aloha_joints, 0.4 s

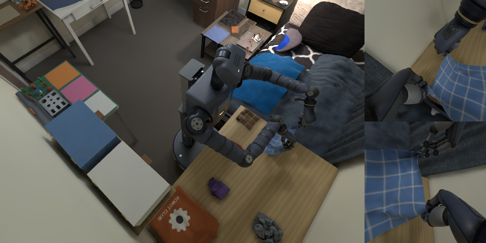R joints 66 -7 -88 80 18 -88 40, 544 130 113, 32 -44 -84, 81 59 0, 0, tips 14 46 123, 22 51 126, 5 51 126, -13 47 122, -28 49 110. L joints 26 48 -12 91 81 -74 -29, 545 317 129, -4 -19 -98, -74 66 -10, 0, tips 16 -56 119, 21 -62 128, 5 -43 120, -12 -48 122, -27 -49 109. Torso joints 719. Base. Camera 301 -566 1310, -29 33 -90, 79 62 -3
[0.455, 0.841, -0.218, 1.586, 1.419, -1.299, -0.513, 0.00, 0.016, -0.056, 0.119, 0.021, -0.062, 0.128, 0.005, -0.043, 0.120, -0.012, -0.048, 0.122, -0.027, -0.049, 0.109, 1.152, -0.121, -1.532, 1.402, 0.309, -1.531, 0.698, 0.00, 0.014, 0.046, 0.123, 0.022, 0.051, 0.126, 0.005, 0.051, 0.126, -0.013, 0.047, 0.122, -0.028, 0.049, 0.110, 0.719, 0.000, 0.000, 0.000]

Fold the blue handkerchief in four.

[0.321, 0.895, -0.153, 1.702, 1.447, -1.263, -0.486, 0.00, 0.019, -0.073, 0.109, 0.020, -0.035, 0.117, 0.005, -0.045, 0.121, -0.012, -0.048, 0.122, -0.027, -0.049, 0.109, 1.122, -0.115, -1.551, 1.489, 0.281, -1.605, 0.738, 0.00, 0.019, 0.075, 0.107, 0.018, 0.030, 0.115, 0.005, 0.040, 0.120, -0.013, 0.047, 0.122, -0.028, 0.050, 0.110, 0.719, 0.000, 0.000, 0.000]
